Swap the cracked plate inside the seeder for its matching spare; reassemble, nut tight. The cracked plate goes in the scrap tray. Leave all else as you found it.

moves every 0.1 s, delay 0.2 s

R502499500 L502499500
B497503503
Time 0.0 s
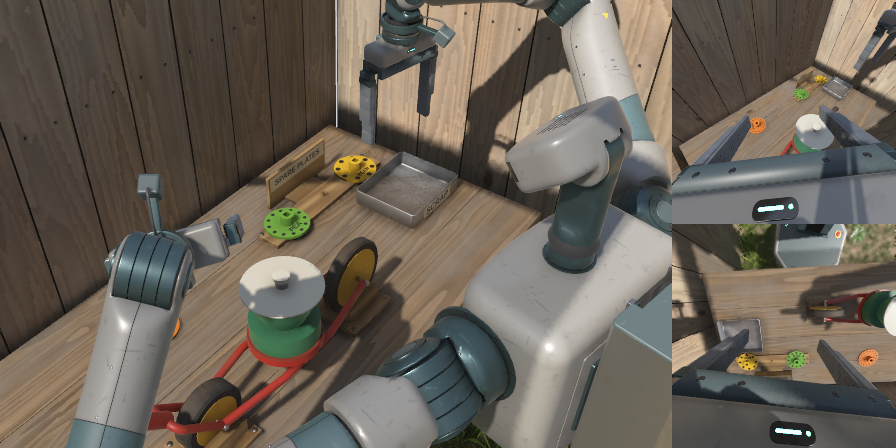C540 R525690541500600500425500434128e604638568 L447673448495556583596480520128e436700340

B490511511
R501499498 B481521522
B471531532
B463538540
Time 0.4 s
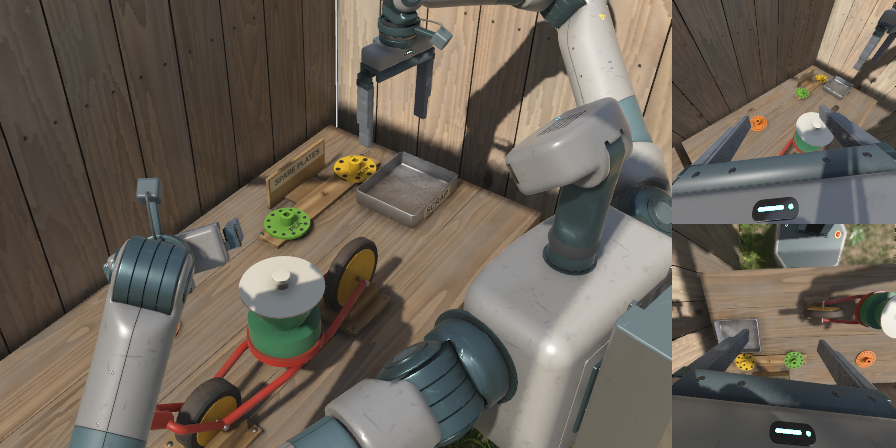C540 R524690539500600499426500433128e602638566 L447673446494556582596480521128e437700336

B458544546
B456546549
B456546548
B458542545
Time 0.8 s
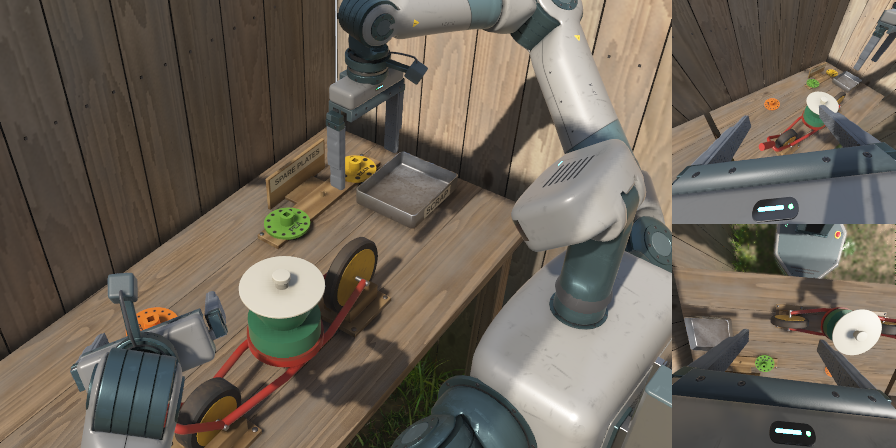C540 R508689505500600500435500424128e585638547 L443673402483556581592480533128e446700300

B464537540
B472529533
B481520522
B491510511
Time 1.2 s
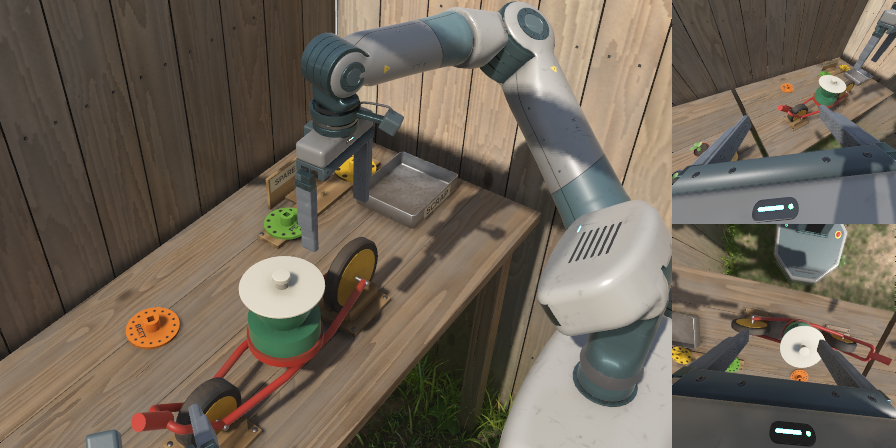C540 R498689474501600500444501417128e568638521 L445673365474555579588480543128e462700259

hold
hold
hold
hold
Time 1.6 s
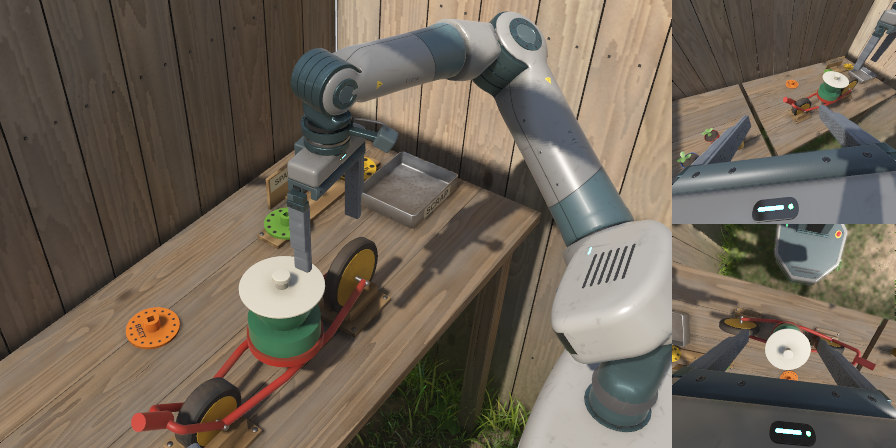C540 R495690465500600500447500415128e563638513 L447673353471556578586480547128e469699246

hold
L502499498
hold
hold
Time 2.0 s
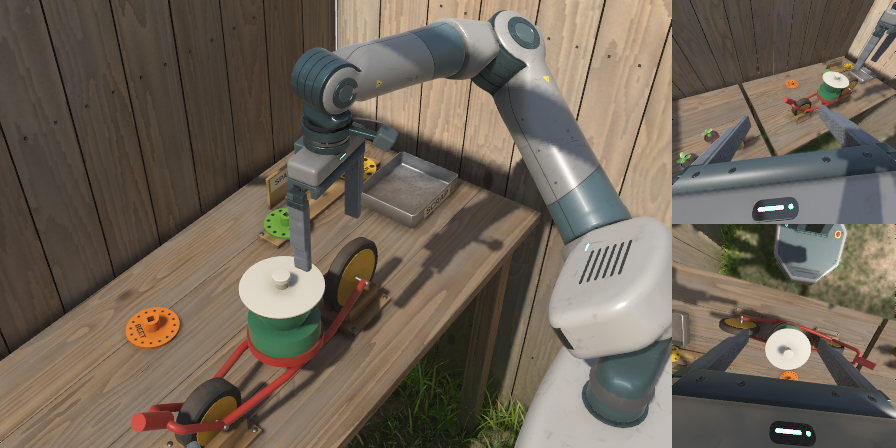C540 R495689464500600500447500415128e563638513 L447673353471556578586480546128e468700247

R502499501 L502498501
R502495500e498496499 L502495500e500497500
R502490499e498491499 L502490500e500491500
R501483500e498484500 L502483500e499485501
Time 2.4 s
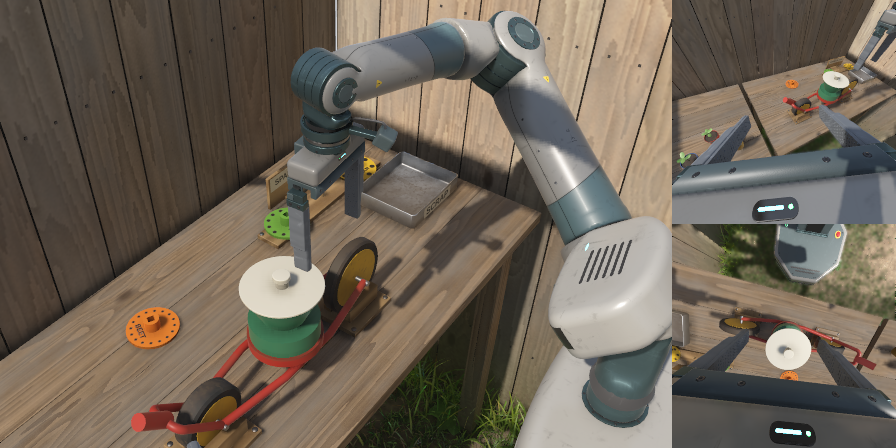C540 R495690465500600500447500415128e563638513 L447673353471556578586480547128e468700247

R502477500e498478500 L502477500e499478501
R502471500e498473500 L502470500e501470499
R502465500e499469499 L502464500e504462496
R502462500e499468498 L502462500e506458494
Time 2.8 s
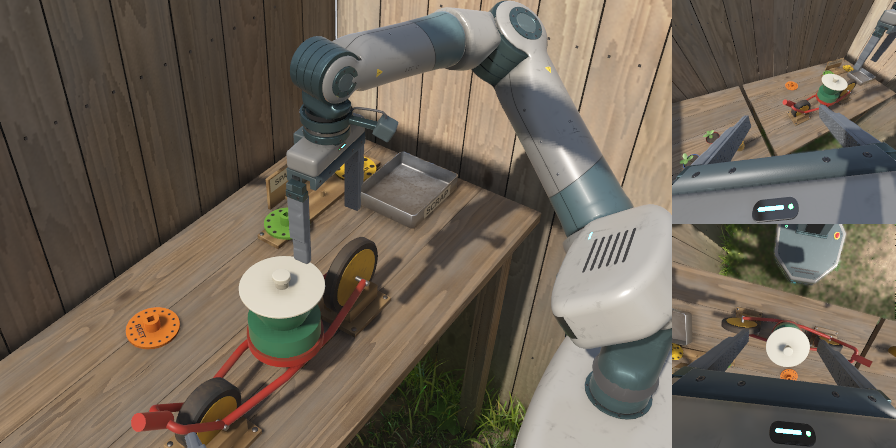C540 R495685464500600500447500415128e563634513 L447668353471556578586480547128e468696247

R501465500e499469499 L502465500e504463496
R502467500e498470499 L501467501e502466498
R501468501e498470500 L501468501e501468499
R501468501e499470500 L501468501e500468500
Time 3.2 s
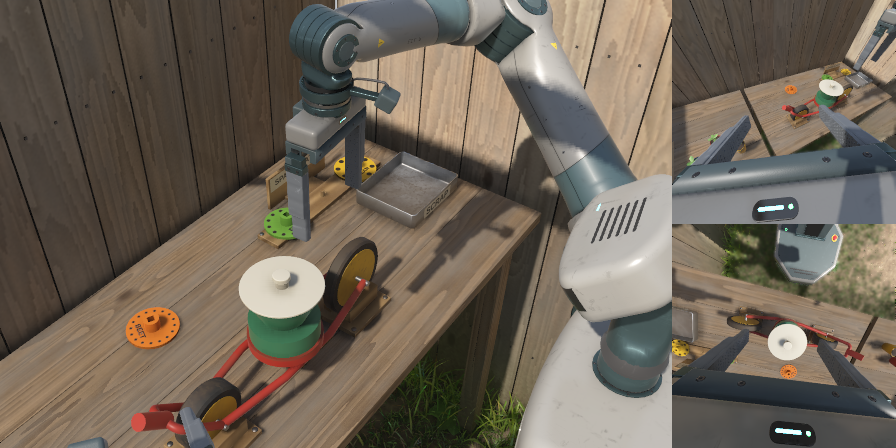C540 R495674464500600500447500415128e563624513 L447657353471556578586480547128e469685245

R502470501e499471500 L502469500e499471501
R502471500e499472500 L502470500e499473501
R502471500e499472500 L502470500e500472500
R502471500e498472500 L502471500e499473501
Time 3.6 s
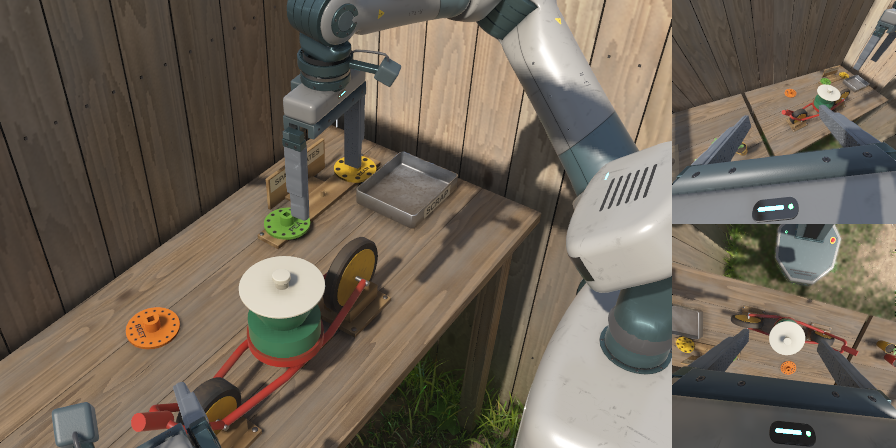C540 R495664464500600500447500415128e563615513 L447648353471556578586480547128e469675245

R502470500e498471500 L502470500e500471500
R502469500e499470500 L502468500e501469499
R502469501e499470500 L502468500e501468499
R502469501e499471500 L502469500e500470500
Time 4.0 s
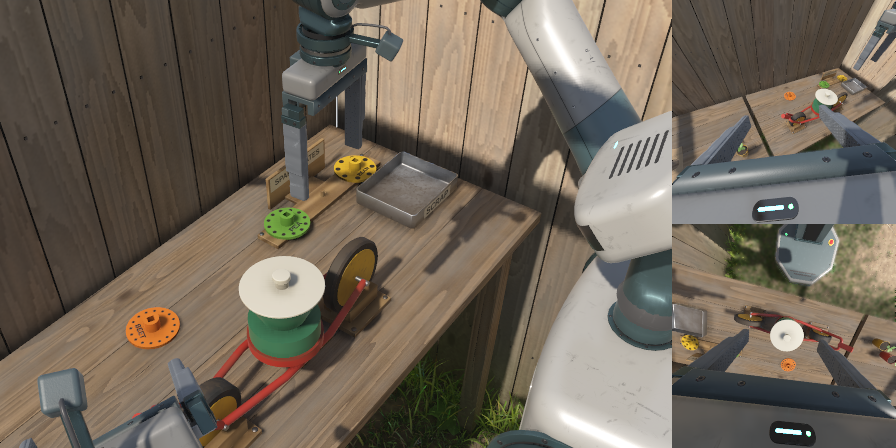C540 R495656464500600500447500415128e563606513 L447639353471556578586480546128e469666245

R502470501e498471500 L502469500e500471500
R502469500e498471500 L502469501e499470501
R502469500e498470500 L502469501e499471501
R502469500e498470500 L502469501e498471502
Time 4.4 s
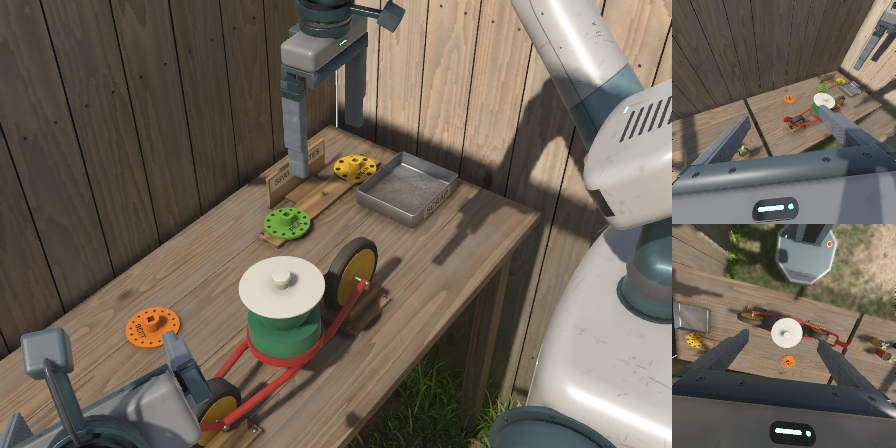C540 R495646464500600500447500415128e563597513 L447630353471556578586480546128e469657245

R502472500e498471500 L502472500e497476503
R502476501e498473501 L502476500e494482506
R502482501e498480501 L502482500e495487505
hold
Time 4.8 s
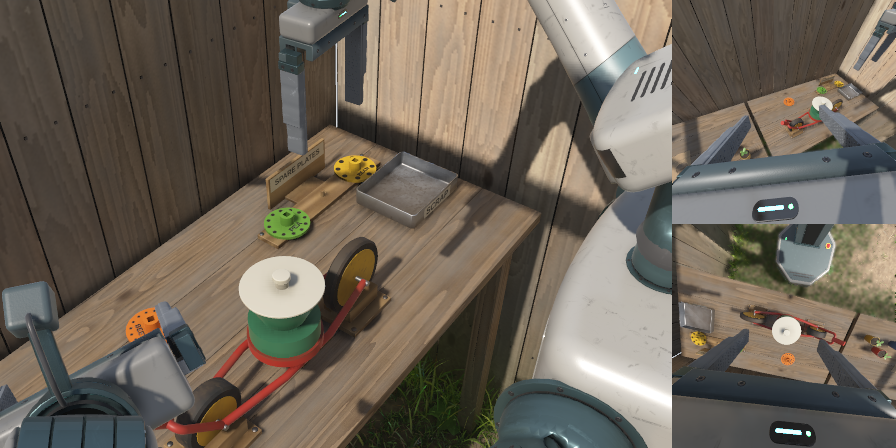C540 R495638464500600500447500415128e563588513 L447621353471556578586480547128e469648245

hold
hold
hold
R503506505500504502493 L498505509499500499496
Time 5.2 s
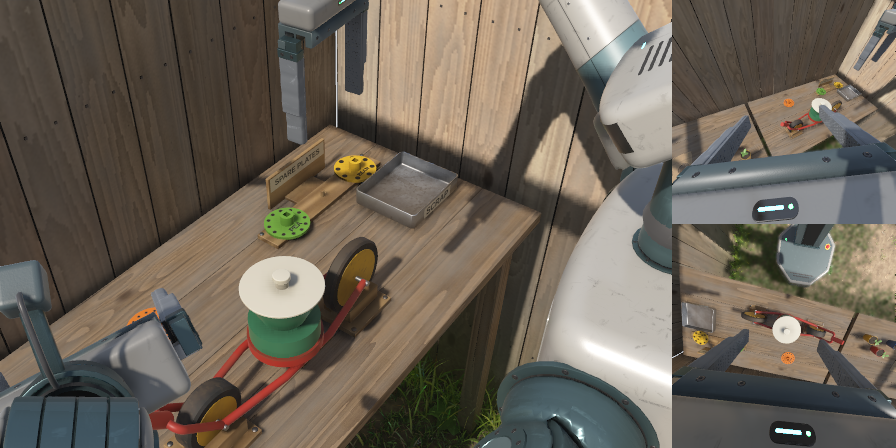C540 R495634464501600500447500415128e563583513 L447618353471556578586480547128e468645247

R504514509501508503500 L493512518498500498500e507481492
R505521514501511503486e507507507 L489519525497500496495e503481496
R506523516501512504500e513511512 L489522528497500496500e490493509
R506523516500512504500e514511512 L489523529497500496500
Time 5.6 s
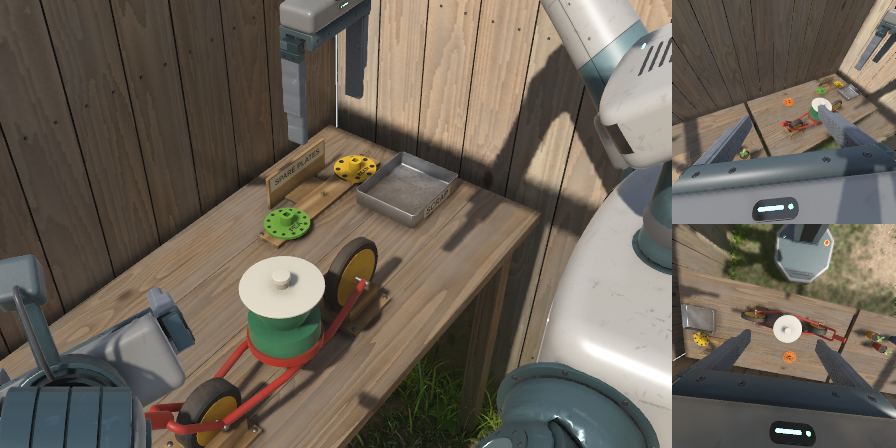C540 R495637466499600501443500418112e564583514 L445620356472557577586479547119e469643246

R506522515500512504500 L489523530498500496500
R506525516500514504492 L489525535497500496495
R507531520500517505500 L489531543495500496500
R509538524500520507491 L491537553494501495495
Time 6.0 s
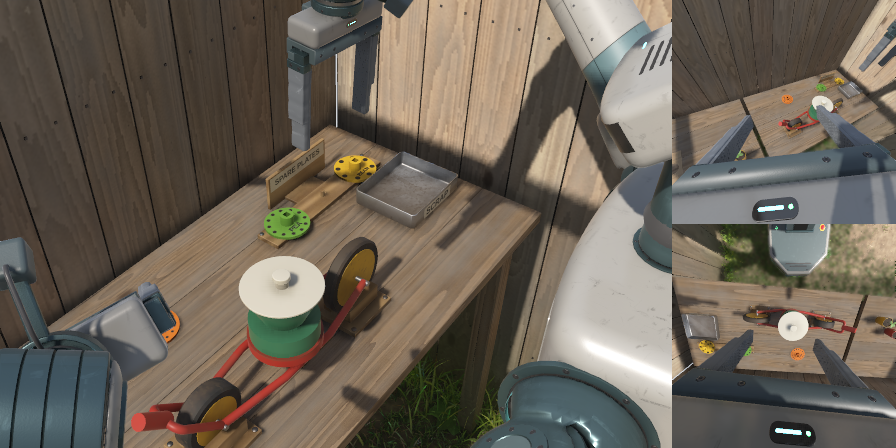C540 R497644470495600502433498426104e568586518 L441627364475561575585477547114e464643250

R510543528500522507500 L494542560493501495500
R510544529500523508491e526524518 L498544564492501495496
R510544529499523508500e527524517 L503544564492502496500
R510544527499523508491 L508544563492502497496
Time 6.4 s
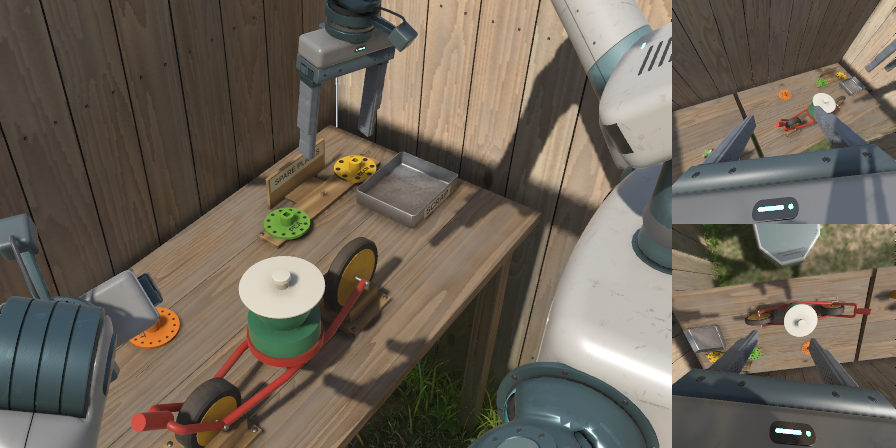C540 R498654476490599503421494439095e575592523 L438637377479566572584475548109e450650266

R510544527498523508500 L513544562492502498500
R510544527498523508492 L517544561492502498496
R509544528497523509500 L521544560492502498500
R510545528497523509491 L525544559492503499495
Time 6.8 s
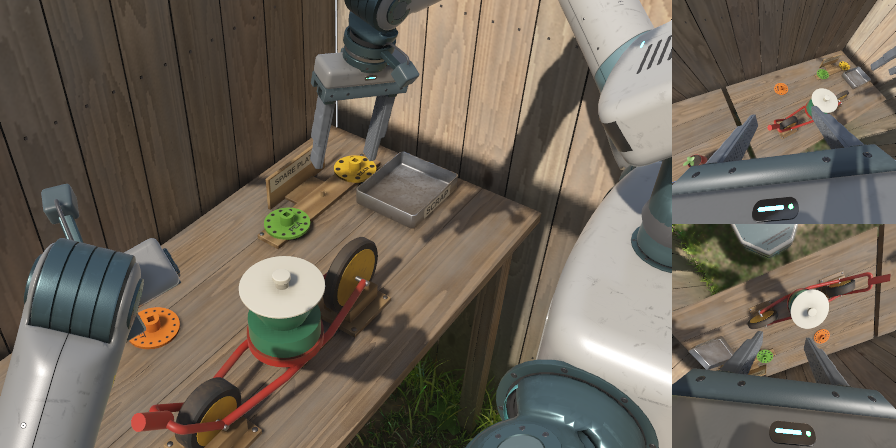C540 R501669486482598506408486463069e583600528 L439653399483573566584476548097e440656288

R509544528497523509500e528531512 L529544557492503500500
R510544527497523509491e527530510 L533543555492504500496
R509544527496522509500e527530508 L536543553492504501500
R509544527496522509491 L539542551491504501495
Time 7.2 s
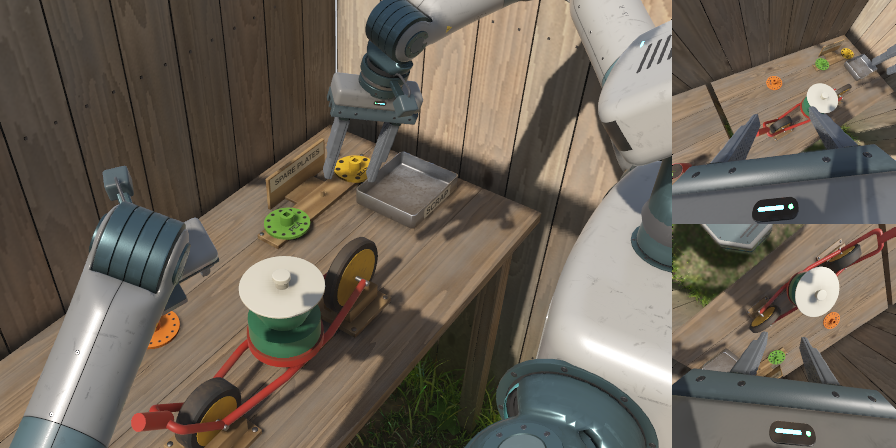C540 R503683495475597508404476486051e592610533 L446667418486579560585479548088e435662309

R509544527495522509500 L542542549491504502500
R509542526495522509494 L544540548491504503495
R509539524495520508500 L545539548491504504500e510505570
R507532519496516507500 L546536549492505505495e510495567
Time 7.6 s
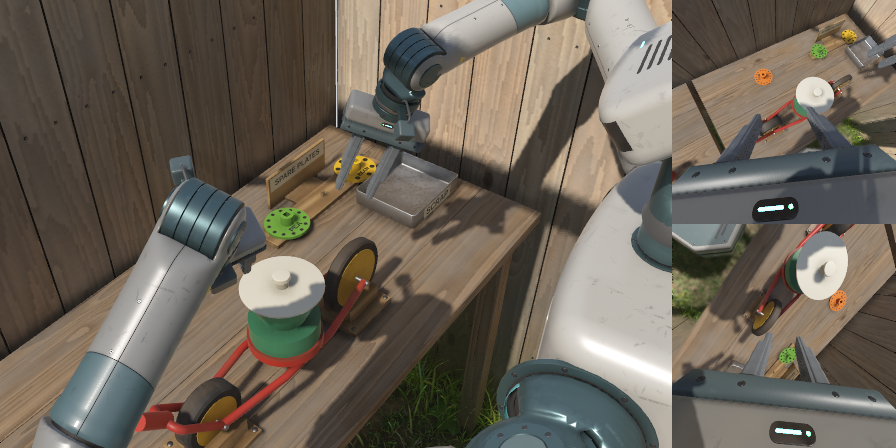C540 R506697504468594510406467510036e601619535 L458680434488584552587484546078e435667331

R505520512 L545534551492505506500e514493570
L542530550493505506497e517495567
R500502501500502501500 L537527546493504506500
L529520537495504505500
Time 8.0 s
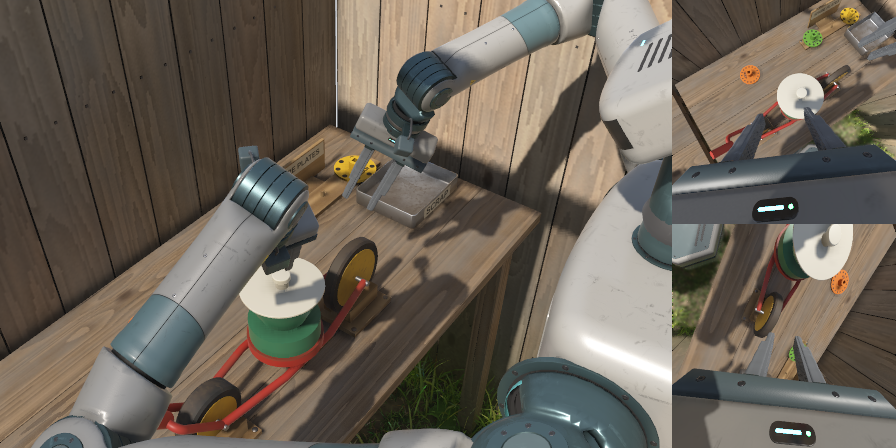C540 R508707510464593511411462527036e608627536 L472692449486588545590493543070e438667352

L519513523
hold
L504501502
hold
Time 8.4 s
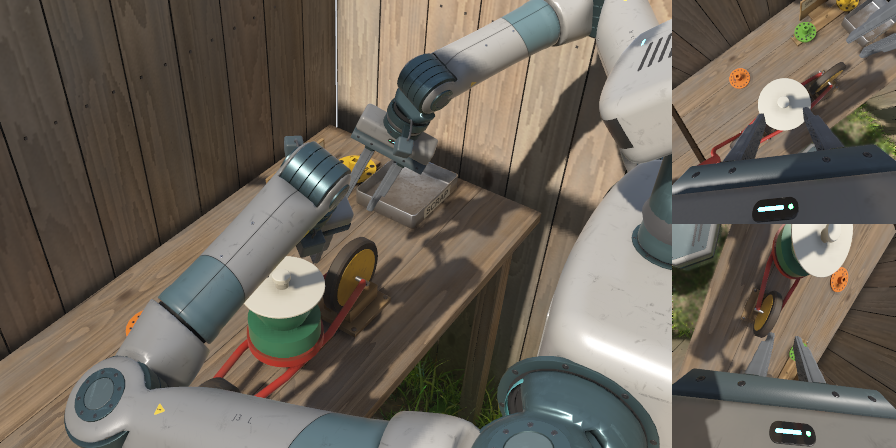C540 R508707510464592512412462528036e608628536 L480698461483590540592500540070e443667370

hold
hold
R501499499
hold
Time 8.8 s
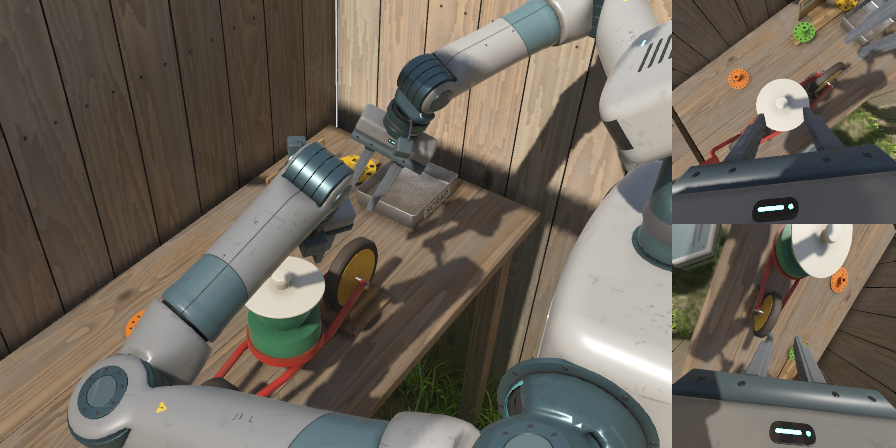C540 R508707510464592512412462528036e608628536 L481698461483590540592500539070e444667371

R501498497 L501498498
hold
hold
R501498498
L500499498
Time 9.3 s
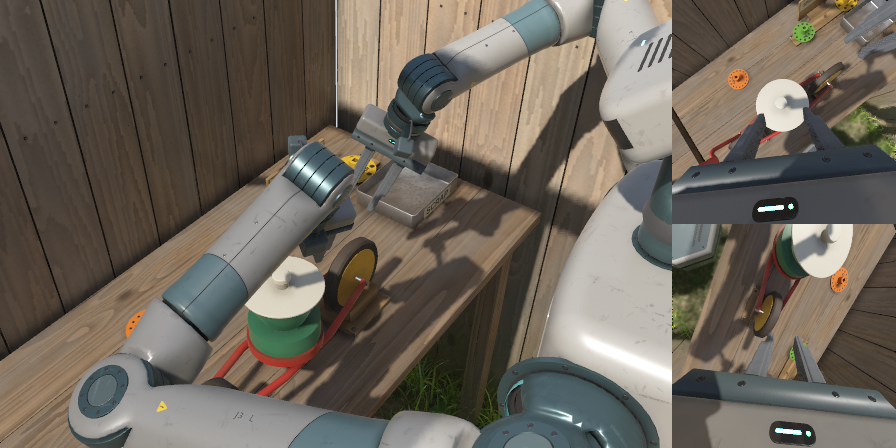C540 R508707510464592512412462528036e608628536 L481698461483590540592500539070e444667371

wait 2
L496510505500499500500
L491521511
L488532517
L488536519500499500500
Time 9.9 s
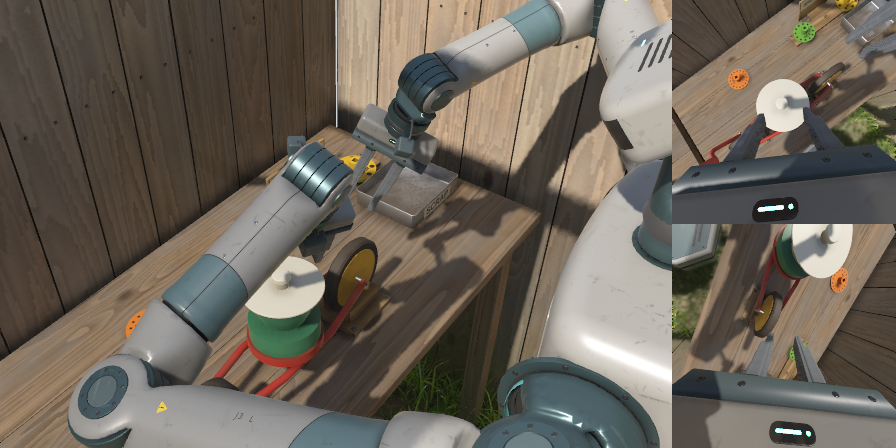C540 R508707510464592512412462528036e608628536 L480699462483590540592500540070e444667371

L490534517
L493529512
L495523509
L496518506
